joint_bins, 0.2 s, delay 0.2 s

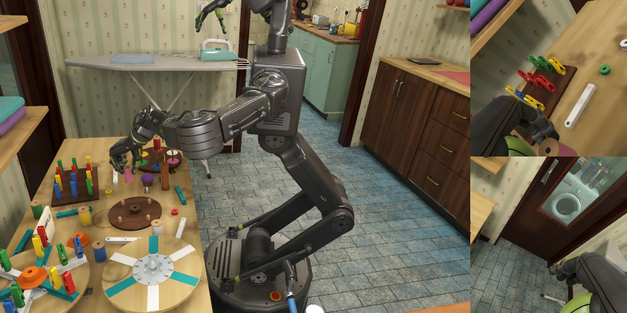R joints 46 111 2 115 114 -92 24, 287 -400 1206, 0 0 -100, 100 0 0, 96, tips 15 -12 123, 21 106 124, 4 106 125, -13 107 122, -28 104 102. L joints 90 64 -105 120 48 -57 65, 471 241 860, 0 0 -100, -99 11 0, 21, tips 15 -28 124, 23 -64 125, 6 -63 125, -10 -41 58, -21 -40 53. Torso joints 372. Base. Camera 99 1139 1437, 3 -87 -49, -100 -6 5

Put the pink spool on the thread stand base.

128 128 128 128 128 128 128 255 128 128 128 128 128 128 128 128 128 128 128 128 128 128 128 135 114 133 144 131 106 150 15 128 128 128 128 128 128 128 128 128 128 128 128 128 128 128 128 128 128 128
